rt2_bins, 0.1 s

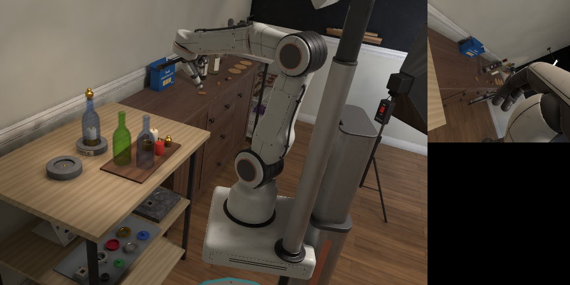R 322 -432 357, -33 -43 -84, 38 -88 29, 63, tips 21 24 177, 34 108 178, 9 109 178, -14 57 94, -30 55 85. Base. Camera 154 960 864, 4 -87 -49, -99 -11 11

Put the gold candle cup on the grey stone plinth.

0 135 129 127 138 132 138 136 128 128 128 128 128 128 128 128 128 128 128 128 128 128 128 128 128 128
